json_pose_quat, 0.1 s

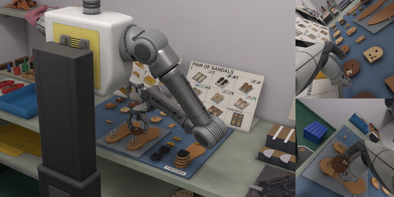R 292 -57 98, 1 0 -100, 0 100 0, 51, tips 13 16 134, 26 83 135, 7 84 135, -11 47 60. L 659 205 49, -1 0 -100, 0 100 0, 76, tips 11 -5 134, 26 -97 136, 7 -97 136, -11 -43 71. Base. Camera -1089 -947 989, 78 48 -41, 53 -85 3
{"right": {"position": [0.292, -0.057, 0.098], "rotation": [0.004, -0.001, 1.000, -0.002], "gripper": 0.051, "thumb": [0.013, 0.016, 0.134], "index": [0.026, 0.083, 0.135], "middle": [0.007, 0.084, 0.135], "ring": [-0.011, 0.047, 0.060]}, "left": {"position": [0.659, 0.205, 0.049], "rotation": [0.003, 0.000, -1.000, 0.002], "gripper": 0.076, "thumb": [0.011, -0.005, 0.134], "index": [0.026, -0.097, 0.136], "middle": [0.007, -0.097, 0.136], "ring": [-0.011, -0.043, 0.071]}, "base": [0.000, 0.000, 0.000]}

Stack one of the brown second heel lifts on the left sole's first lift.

{"right": {"position": [0.273, -0.055, 0.095], "rotation": [0.002, -0.002, 1.000, -0.002], "gripper": 0.037, "thumb": [0.014, 0.039, 0.129], "index": [0.025, 0.072, 0.134], "middle": [0.006, 0.072, 0.133], "ring": [-0.011, 0.046, 0.060]}, "left": {"position": [0.658, 0.205, 0.049], "rotation": [0.000, 0.000, -1.000, -0.001], "thumb": [0.011, -0.004, 0.134]}}
